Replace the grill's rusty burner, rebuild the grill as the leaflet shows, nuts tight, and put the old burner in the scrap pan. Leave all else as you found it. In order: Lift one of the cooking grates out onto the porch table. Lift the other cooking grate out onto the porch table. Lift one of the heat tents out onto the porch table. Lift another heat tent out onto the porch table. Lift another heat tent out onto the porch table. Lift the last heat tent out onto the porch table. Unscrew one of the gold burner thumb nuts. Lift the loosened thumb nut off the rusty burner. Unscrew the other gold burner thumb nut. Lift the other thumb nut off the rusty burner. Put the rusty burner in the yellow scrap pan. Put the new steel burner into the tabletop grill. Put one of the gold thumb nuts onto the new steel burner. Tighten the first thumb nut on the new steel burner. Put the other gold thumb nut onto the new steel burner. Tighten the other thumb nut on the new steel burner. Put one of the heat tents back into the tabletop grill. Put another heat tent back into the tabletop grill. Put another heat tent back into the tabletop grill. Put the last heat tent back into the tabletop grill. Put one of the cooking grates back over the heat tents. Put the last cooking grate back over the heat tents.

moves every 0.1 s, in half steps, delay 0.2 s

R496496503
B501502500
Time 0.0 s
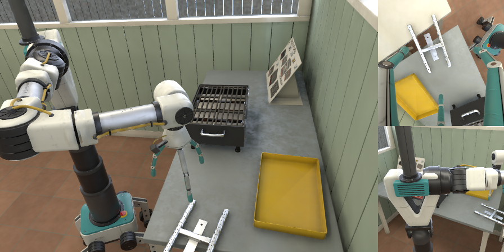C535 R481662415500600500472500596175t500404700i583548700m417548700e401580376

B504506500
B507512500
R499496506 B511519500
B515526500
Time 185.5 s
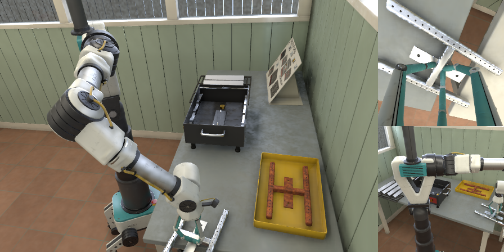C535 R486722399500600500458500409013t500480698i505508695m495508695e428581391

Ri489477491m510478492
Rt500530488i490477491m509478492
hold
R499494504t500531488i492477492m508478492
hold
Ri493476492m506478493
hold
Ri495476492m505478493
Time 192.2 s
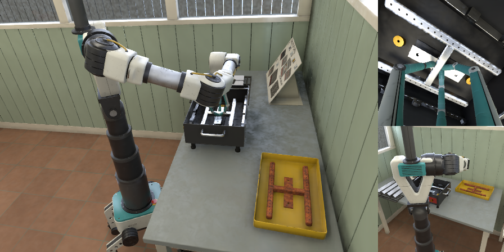C535 R523700563500600499480499402013t500477698i505505695m494505696e507618477

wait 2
R498494500
R498488500
R496482501
R496480503
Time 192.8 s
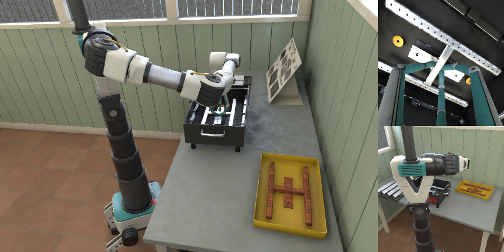C535 R523701563500600499480499402013t500477698i505505696m494505696e507618476

hold
hold
hold
hold
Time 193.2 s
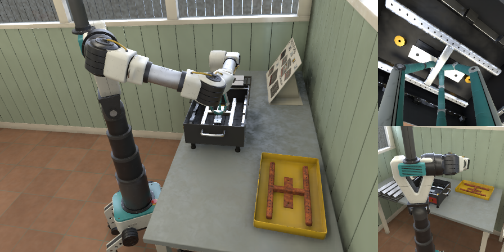C535 R523699563500600499480499402013t500477698i505505696m494505696e507617476

hold
R498496500
R496498499
hold
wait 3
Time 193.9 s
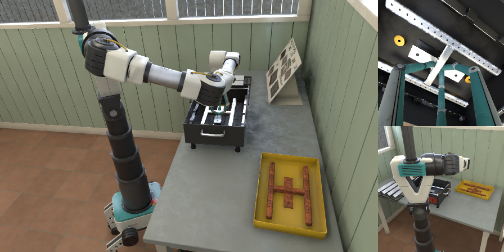C535 R523699562500600499480499402013t500477698i505505696m494505696e507617476

R498496502
R498500502
R499502504
R498506502
R498508502
R496510501
R496512501
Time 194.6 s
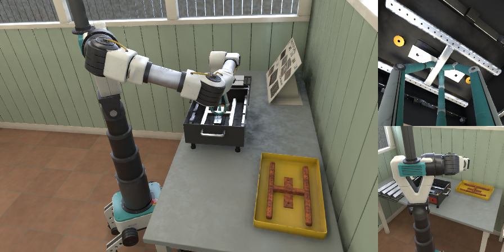C535 R523700563500600499480499402013t500477698i505505696m494505696e507618476

R496512503
R498512502
R498512502
R498512502
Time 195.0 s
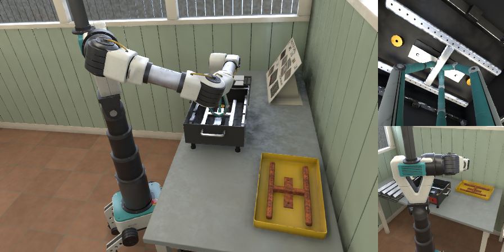C535 R523702563500600499480499402013t500477698i505506696m494505696e507619477

R498512502
R496508503
R496504503
R498496500
